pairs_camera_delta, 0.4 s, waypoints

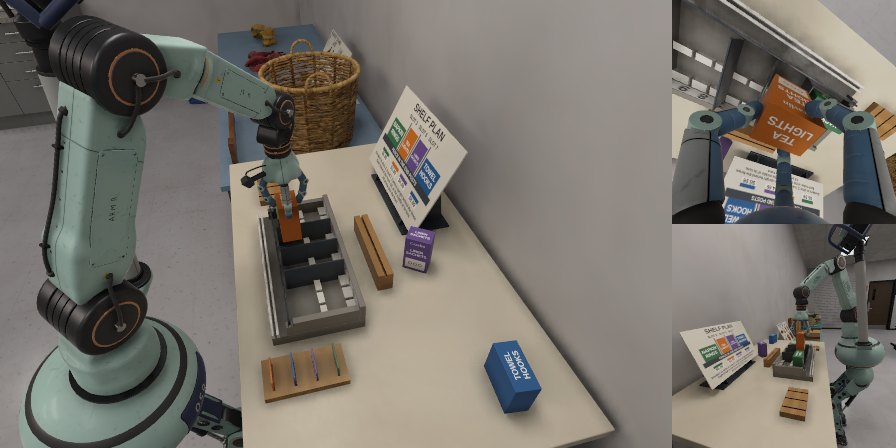R -120 -48 986, 4 74 67, -21 -65 73, 54, tips 0 -35 146, 30 18 146, -30 17 147. Base. Camera 821, -3 -75 -66

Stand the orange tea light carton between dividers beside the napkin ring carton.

position x=-5 y=+16 z=+16 rotation rx=+0.4 ry=-0.6 rz=-0.1 grip=-14 thumb thumb_x=+0 thumb_y=+11 thumb_z=-3 index index_x=-17 index_y=-8 index_z=-6 middle middle_x=+19 middle_y=-7 middle_z=-6 | base forward=+0 left=+0 turn_left=+0.0
